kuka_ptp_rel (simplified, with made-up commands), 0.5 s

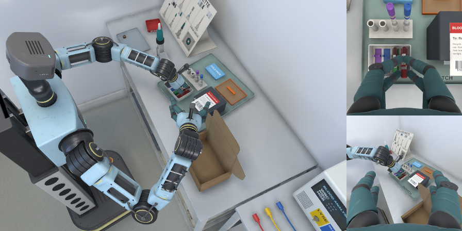R joints 25 47 18 118 96 -85 74, 477 -253 329, 55 74 -39, 78 -62 -6, 112, tips 19 -66 131, 19 66 131, -19 66 131, -19 -66 131. L joints 77 6 -79 69 -128 83 -25, 606 -14 84, 43 2 -90, 5 -100 0, 0, tips 19 5 131, 19 -8 131, -19 -14 131, -19 14 131. Torso joints 636. Base. Camera 139 -682 1174, 27 43 -86, 85 -53 0

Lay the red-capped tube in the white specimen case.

L: PTP_REL {A1 -2.14, A2 0.11, A3 -1.88, A4 -0.17, A5 -2.02, A6 -2.63, A7 1.22}
